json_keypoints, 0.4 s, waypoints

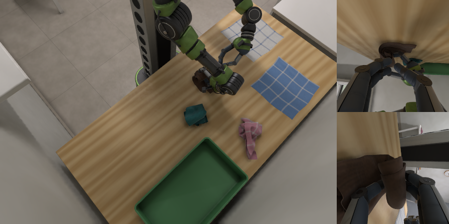R 317 -74 823, -88 18 -44, -43 9 90, 8, tips 0 -9 142, 12 16 146, -12 15 146. L 357 20 868, -13 -79 -60, 99 -17 0, 4, tips 0 11 146, 12 -10 147, -12 -10 147. Base. Camera 587 -572 1750, -24 23 -94, 68 73 1
{"right": {"points": [422.4, -94.7, 876.3, 323.1, -74.9, 810.3, 310.9, -72.3, 835.6], "thumb": [0.0, -9.4, 141.8], "index": [11.5, 16.4, 146.3], "middle": [-11.5, 15.5, 146.2]}, "left": {"points": [373.0, 114.7, 940.2, 368.9, 18.1, 868.1, 345.3, 22.2, 868.0], "thumb": [0.0, 11.0, 145.7], "index": [11.5, -10.5, 146.6], "middle": [-11.5, -9.7, 146.7]}, "base": [0.0, 0.0, 0.000]}

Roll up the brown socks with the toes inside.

{"right": {"points": [421.9, -94.7, 875.3, 321.3, -74.4, 812.3, 312.4, -72.6, 830.2], "thumb": [0.0, 7.4, 132.8], "index": [11.5, -0.7, 138.9], "middle": [-11.5, -1.4, 138.7]}, "left": {"points": [372.2, 114.6, 940.4, 368.0, 18.0, 868.2, 344.1, 22.1, 868.2], "thumb": [0.0, 11.5, 146.1], "index": [11.5, -10.1, 146.5], "middle": [-11.5, -10.0, 146.8]}, "base": [0.0, -0.6, 0.000]}
